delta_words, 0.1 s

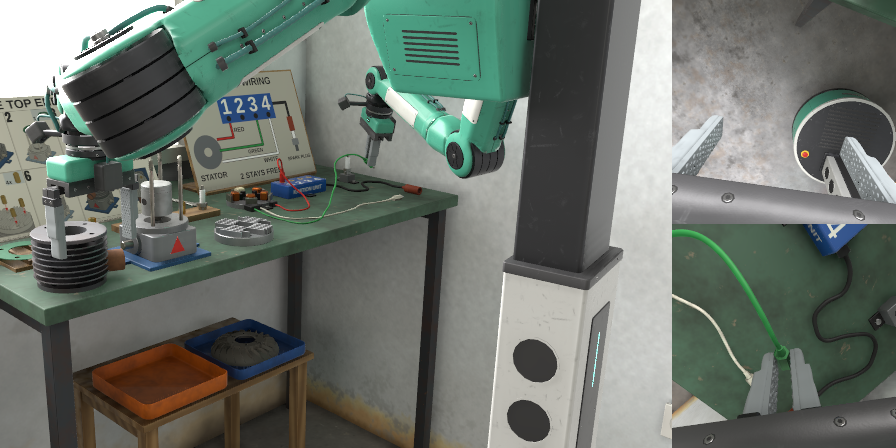R 98 372 1913, -11 97 21, -31 -23 92, 13. L -326 324 1026, 0 100 0, 56 0 83, 110. Base. Camera 473, 1 27 96, 100 -3 0

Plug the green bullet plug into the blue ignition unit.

R left 34 up 6 away 9 tipnear 2 cw 5 tipleft 8 close 13 L right 0 tipaway 0 B500500500
